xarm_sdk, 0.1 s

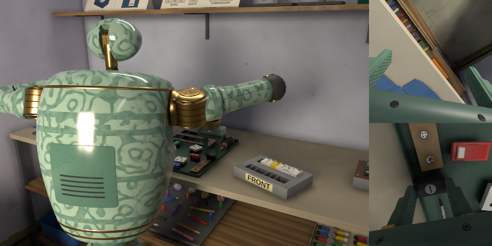R 458 -271 39, 0 0 -100, 34 94 0, 43. L 438 351 126, -1 0 -100, -37 93 0, 110. Base. Camera -815 -396 595, 93 18 -31, 18 -98 -2
right.set_servo_cartesian([458.1, -270.5, 38.6, -180.0, 0.0, 160.3])
right.set_gripper_position(334)
left.set_servo_cartesian([437.6, 351.0, 125.5, -180.0, -0.4, -158.2])
left.set_gripper_position(850)
base.move(0.0, 0.0, 0.0)

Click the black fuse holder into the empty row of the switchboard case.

right.set_servo_cartesian([458.6, -270.5, 50.6, -180.0, 0.1, 160.3])
right.set_gripper_position(265)
left.set_servo_cartesian([437.7, 351.0, 125.5, -180.0, -0.4, -158.2])
base.move(0.1, 0.0, 0.0)
